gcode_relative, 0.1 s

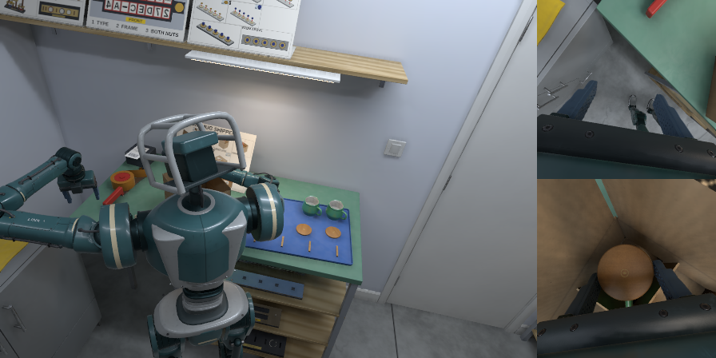R 530 -6 100, 20 37 -91, 88 -48 0, 76. L 433 356 231, 21 -1 -98, -1 -100 0, 83. Base. Camera -694 104 1104, 74 -32 -59, -33 -94 10

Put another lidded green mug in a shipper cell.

T1 G91 G1 X-0.4 Y-0.1 Z-6.0 A0.0 B0.0 C0.0 S64.2
